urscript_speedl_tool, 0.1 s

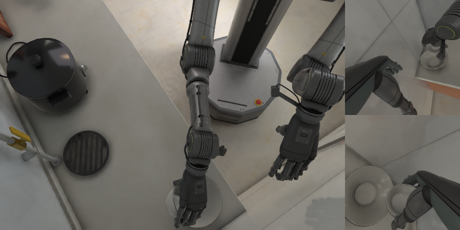R 36 968 39, -43 89 -16, 24 -6 -97, 106, tips 12 -4 149, 27 124 148, 4 117 152, -17 109 148, -34 124 122. L 310 823 173, 0 100 0, 22 0 98, 114, tips 18 13 147, 25 -124 148, 5 -124 149, -15 -125 145, -33 -123 122. Camera 1918, 0 94 33, 100 0 0

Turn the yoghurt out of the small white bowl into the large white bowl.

speedl(in_tool([0.018, 0.017, -0.013, -0.24, -0.64, -0.23]), a=5) # right
rq_move(51) # right
set_thumb([0.000, 0.000, 0.000]) # right
set_index([0.000, 0.000, 0.000]) # right
set_middle([0.000, 0.000, 0.000]) # right
set_ring([0.000, 0.000, 0.000]) # right
set_little([0.000, 0.000, 0.000]) # right
speedl(in_tool([0.000, 0.000, 0.000, 0.00, 0.00, 0.00]), a=5) # left
rq_move(0) # left
set_thumb([0.000, 0.000, 0.000]) # left
set_index([0.000, 0.000, 0.000]) # left
set_middle([0.000, 0.000, 0.000]) # left
set_ring([0.000, 0.000, 0.000]) # left
set_little([0.000, 0.000, 0.000]) # left
